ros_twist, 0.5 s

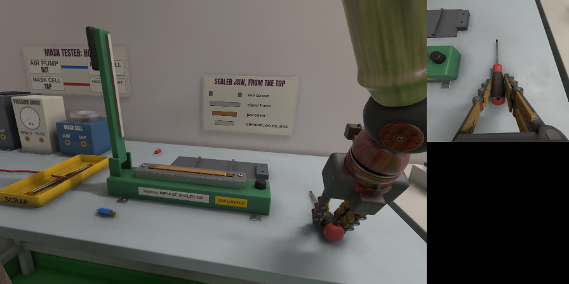R 348 -564 29, 54 -12 -83, -21 -98 1, 31. Base. Camera -34 -313 296, 96 -4 -29, -4 -100 3

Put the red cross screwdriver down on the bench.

twist: {linear: {x: -0.002, y: -0.001, z: -0.001}, angular: {x: 0.00, y: 0.01, z: 0.00}}
gripper: {position: 0.045}
cmd_vel: {linear: {x: 0.000, y: 0.000}, angular: {z: 0.000}}
